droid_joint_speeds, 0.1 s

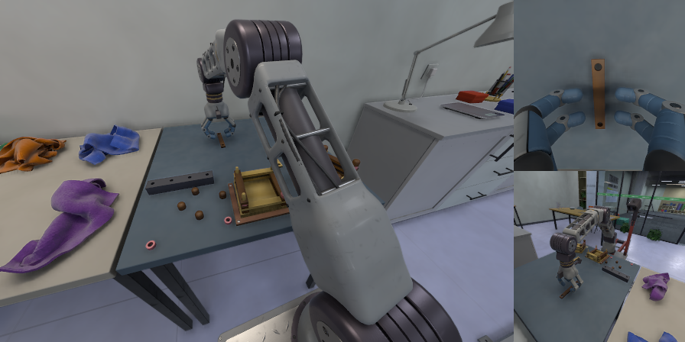R joints -6 46 59 0 75 -82, 1021 78 24, 0 0 -100, 4 100 0, 41, tips 18 -29 131, 18 28 131, -18 29 131, -18 -28 130. Torso joints 192. Base. Head -20 39. Camera 330 161 375, 73 -27 -63, -34 -94 0

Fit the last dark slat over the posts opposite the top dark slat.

[0.00, 0.00, 0.00, 0.00, 0.00, 0.00, 0.68, 0.000, 0.000, 0.000, 0.000, 0.000, 0.000, 0.000, 0.000, 0.000, 0.000, 0.000, 0.000, 0.000, 0.000, 0.000, 0.00, 0.00, 0.00]
